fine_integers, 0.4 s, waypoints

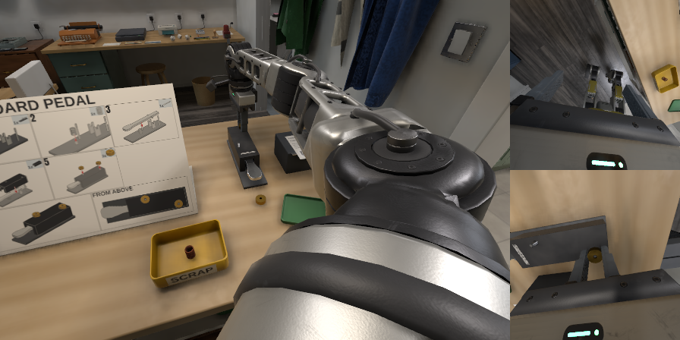R 444 -645 72, 1 0 -100, 75 -66 1, 24. L 367 168 315, 0 0 -100, 0 -100 0, 110. Base. Head -61 40. Camera 81 -74 449, 37 -67 -64, -87 -49 0
44421,-64476,7190,28581,12924,59,2413,36713,16804,31490,-31416,-23,-4,11000,0,0,0,-10636,6967

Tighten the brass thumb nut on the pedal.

44412,-64477,7191,28467,13173,59,3613,36709,16787,31496,-31413,-21,-6,11000,1,-1,-1,-10629,6966
